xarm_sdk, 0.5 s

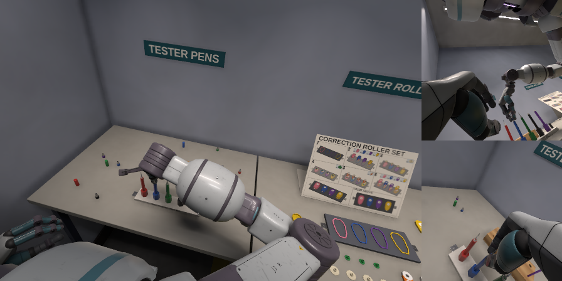R 573 -11 985, 8 6 -99, 89 44 10, 0, tips 22 45 154, 24 70 155, 9 54 86. L 293 177 966, 78 -57 -26, -21 15 -96, 30, tips 22 -33 154, 30 -83 155, 6 -84 154. Base. Camera 74 -304 1598, 79 13 -60, 23 -97 8
right.set_servo_cartesian([572.8, -11.2, 985.1, 174.4, -1.2, 116.2])
right.set_gripper_position(0)
right.move_thumb(21.6, 45.3, 153.6)
right.move_index(24.3, 70.3, 155.5)
right.move_middle(8.8, 54.1, 85.6)
left.set_servo_cartesian([292.6, 177.0, 966.1, -105.2, -0.3, -126.2])
left.set_gripper_position(212)
left.move_thumb(21.6, -33.2, 153.7)
left.move_index(29.6, -82.9, 154.5)
left.move_middle(6.0, -83.5, 154.4)
base.move(0.0, 0.0, 0.0)

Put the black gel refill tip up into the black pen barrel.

right.set_servo_cartesian([578.0, -11.2, 1032.3, 174.4, -1.2, 116.2])
right.set_gripper_position(63)
right.move_thumb(21.5, 37.3, 153.6)
right.move_index(23.2, 79.1, 155.4)
right.move_middle(8.8, 54.1, 89.0)
left.set_gripper_position(213)
left.move_thumb(21.8, -33.2, 153.7)
left.move_index(29.6, -83.2, 154.2)
left.move_middle(5.6, -83.5, 154.4)
base.move(-0.1, -0.1, 0.0)
